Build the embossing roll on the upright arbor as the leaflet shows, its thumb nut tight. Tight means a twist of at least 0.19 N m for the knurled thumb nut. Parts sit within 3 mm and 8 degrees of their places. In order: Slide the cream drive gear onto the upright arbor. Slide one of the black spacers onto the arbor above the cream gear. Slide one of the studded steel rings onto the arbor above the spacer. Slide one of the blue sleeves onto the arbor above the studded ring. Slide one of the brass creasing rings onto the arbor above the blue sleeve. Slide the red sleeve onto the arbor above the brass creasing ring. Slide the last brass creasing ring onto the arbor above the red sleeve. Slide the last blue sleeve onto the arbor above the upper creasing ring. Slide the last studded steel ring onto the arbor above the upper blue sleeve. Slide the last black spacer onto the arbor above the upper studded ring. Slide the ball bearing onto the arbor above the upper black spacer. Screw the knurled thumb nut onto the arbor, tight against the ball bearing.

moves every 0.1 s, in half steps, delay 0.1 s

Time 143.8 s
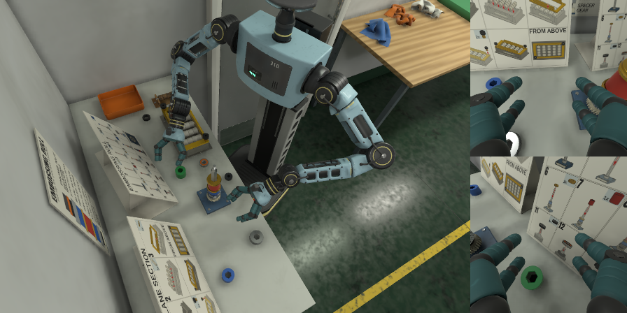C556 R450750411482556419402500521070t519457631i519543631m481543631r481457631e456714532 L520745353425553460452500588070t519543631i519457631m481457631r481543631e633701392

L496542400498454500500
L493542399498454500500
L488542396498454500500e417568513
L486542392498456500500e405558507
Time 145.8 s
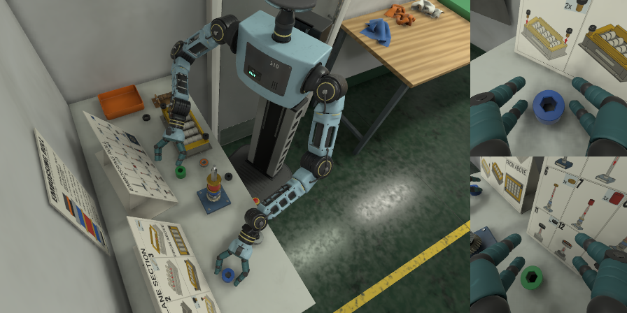C556 R450751411482556419402500521070t519457631i519543631m481543631r481457631e456715532 L515773306460551424412500547054t519535631i519466631m481466631r481534631e592723396

Lt500501500i500498500m500498500r500502500
L500498502m500497500
hold
hold
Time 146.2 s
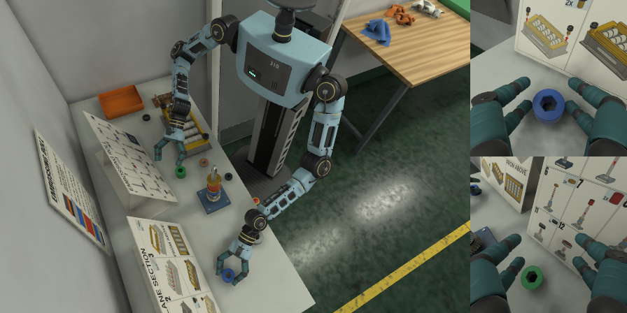C556 R450751411482556419402500521070t519457631i519543631m481543631r481457631e456715532 L515773306460551424412500547052t519535631i519466631m481466631r481534631e592723396

L500498502
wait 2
L500498502t500495500i500505500m500505500r500495500
hold
Lt500495500i500505500m500505500
Lt500495500i500505500m500505500r500495500
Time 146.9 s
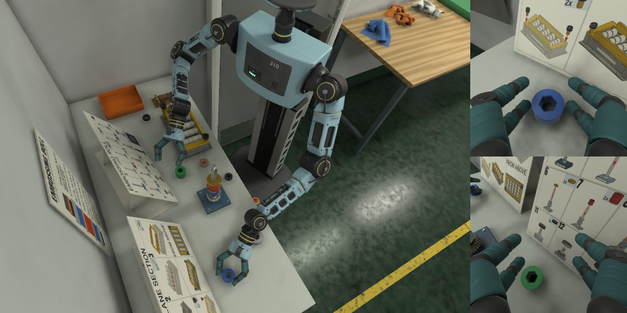C556 R450751411482556419402500521070t519457631i519543631m481543631r481457631e456714532 L514773306460551424412500547046t519531631i519469631m481468631r481531631e591723396

Lt500496500i500505500m500505500r500495500
Lt500499500i500503500m500503500r500497500
Lt500497500i500507499m500508499r500493499
Lt500494498i500511497m500513497r500487497
